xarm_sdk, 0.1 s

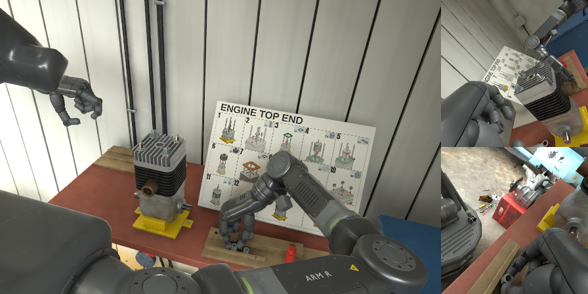R 439 -223 28, -17 -4 -98, -25 97 0, 2, tips 15 34 124, 17 58 126, 6 44 70, -10 40 62, -21 39 56. L 469 163 262, 11 -36 -93, -29 88 -38, 17, tips 17 -24 106, 17 -69 108, 6 -43 74, -10 -41 66, -22 -39 60. Base. Camera -108 -326 633, 82 23 -52, 30 -95 5
right.set_servo_cartesian([439.2, -223.0, 27.7, 179.9, -10.1, -165.3])
right.set_gripper_position(18)
right.move_thumb(15.1, 33.8, 124.3)
right.move_index(16.6, 57.6, 125.9)
right.move_middle(6.2, 44.1, 69.9)
right.move_ring(-9.8, 40.0, 62.0)
right.move_little(-20.7, 39.3, 56.1)
left.set_servo_cartesian([468.6, 162.5, 261.7, -157.9, -0.3, -161.8])
left.set_gripper_position(151)
left.move_thumb(17.1, -24.3, 105.8)
left.move_index(17.1, -69.2, 107.9)
left.move_middle(6.1, -43.5, 74.2)
left.move_ring(-9.9, -40.6, 66.1)
left.move_little(-21.6, -39.1, 59.9)
base.move(0.0, 0.0, 0.0)

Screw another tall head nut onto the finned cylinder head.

right.set_servo_cartesian([439.0, -222.9, 39.7, 179.9, -10.1, -165.3])
right.set_gripper_position(0)
right.move_thumb(16.0, 41.7, 121.7)
right.move_index(17.9, 48.5, 123.2)
right.move_middle(6.1, 44.0, 68.7)
right.move_ring(-9.8, 40.0, 59.8)
right.move_little(-20.8, 39.3, 54.6)
left.set_servo_cartesian([468.5, 162.6, 261.8, -157.8, -0.3, -161.8])
left.set_gripper_position(156)
left.move_thumb(17.1, -24.1, 105.9)
left.move_index(17.1, -69.1, 107.9)
left.move_middle(6.1, -43.5, 74.5)
left.move_ring(-9.9, -40.6, 66.2)
left.move_little(-21.4, -39.1, 59.9)
